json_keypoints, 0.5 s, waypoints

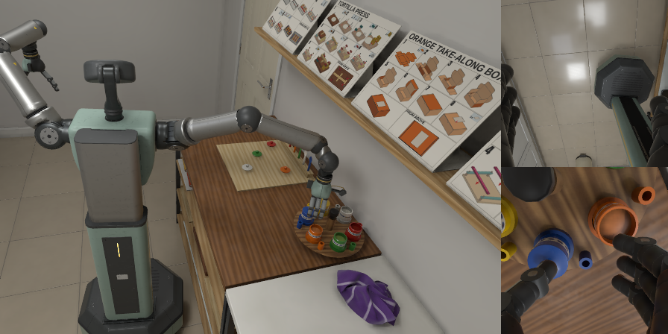R -211 -801 153, -4 0 -100, -93 38 4, 58, tips 0 -37 145, 23 35 147, 0 40 147, -23 35 147. L 490 412 319, 0 0 -100, 0 -100 0, 126, tips 0 76 145, 23 -74 147, 0 -74 147, -23 -74 147. Base. Camera -1219 -258 1104, 79 -19 -58, -15 -98 12
{"right": {"points": [-205.6, -801.3, 272.6, -174.7, -816.0, 151.1, -247.2, -786.6, 154.3], "thumb": [0.0, -36.5, 145.1], "index": [23.0, 35.2, 146.9], "middle": [0.0, 39.5, 147.0], "ring": [-23.0, 35.0, 146.8]}, "left": {"points": [489.8, 412.5, 439.3, 489.6, 339.4, 319.3, 489.5, 485.5, 319.3], "thumb": [0.0, 75.7, 144.9], "index": [23.0, -74.1, 146.5], "middle": [0.0, -74.1, 146.5], "ring": [-23.0, -74.1, 146.5]}, "base": [0.0, 0.0, 0.000]}

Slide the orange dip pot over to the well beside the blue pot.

{"right": {"points": [-249.8, -802.4, 257.7, -220.3, -831.0, 136.8, -284.3, -771.3, 138.7], "thumb": [0.0, -43.2, 145.1], "index": [23.0, 41.5, 146.8], "middle": [0.0, 42.7, 147.0], "ring": [-23.0, 41.7, 146.7]}, "left": {"points": [489.6, 412.5, 439.2, 489.5, 339.5, 319.2, 489.5, 485.6, 319.3]}}
